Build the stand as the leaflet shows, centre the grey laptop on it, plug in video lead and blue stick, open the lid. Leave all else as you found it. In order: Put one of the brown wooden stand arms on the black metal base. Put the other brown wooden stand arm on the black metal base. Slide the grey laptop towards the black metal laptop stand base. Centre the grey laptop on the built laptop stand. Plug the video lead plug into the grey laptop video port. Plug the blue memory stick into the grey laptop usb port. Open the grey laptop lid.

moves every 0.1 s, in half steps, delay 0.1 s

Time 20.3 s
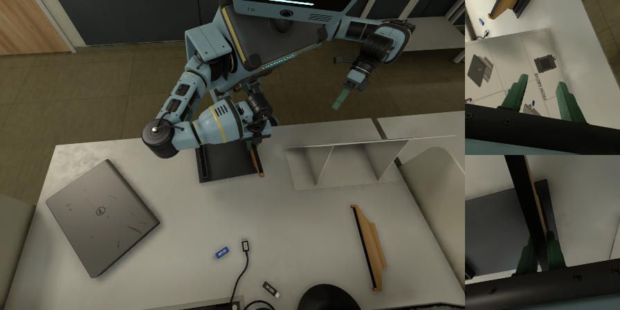C562 R525684360501600493598501519015e451640341 L596651384460576449547564560045e671631465

R500508503
R500510500
R500512500503500500500
R499510498508502501500
R499510498511502502500
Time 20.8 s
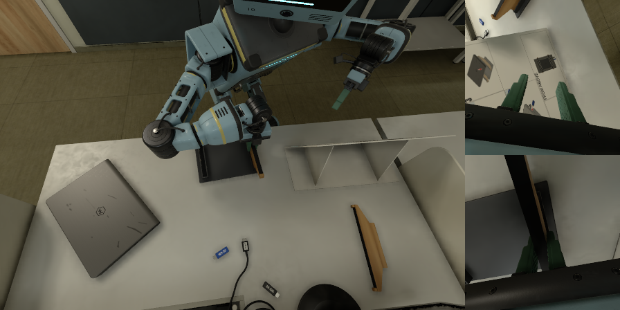C562 R525687361501600494598500520015e451641341 L596651384460576449547564560045e671631465

R499510498508502501500
R499510498
R498514501
R500500500500500500500
R500500500501500502500
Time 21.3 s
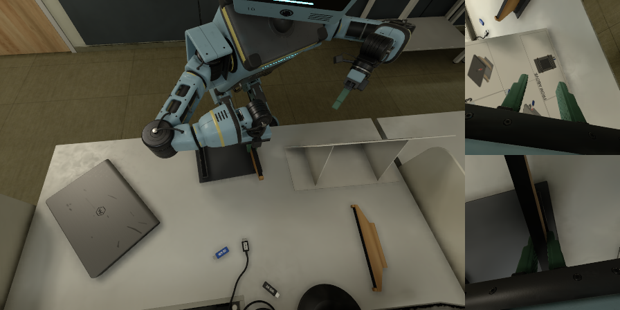C562 R525688361501600499598500519015e450642342 L596651384460576449547564560045e671631465

hold
hold
hold
hold
R498500501503500500530
hold
